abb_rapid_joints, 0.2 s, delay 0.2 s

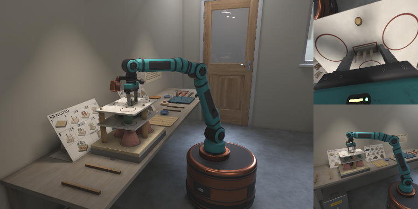R joints -33 17 69 1 94 55, 696 421 291, -1 2 -100, 38 93 2, 77. Base. Camera 533 1759 648, 1 -96 -27, -100 0 -3
MoveAbsJ [-33.1,16.7,69.5,1.4,93.5,55.5], vmax, fine, tool0;
g_MoveTo 76.7;
Set_base [0.0,0.0,0.0];

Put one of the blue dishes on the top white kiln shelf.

MoveAbsJ [-33.2,17.3,65.5,1.4,96.9,55.6], vmax, fine, tool0;
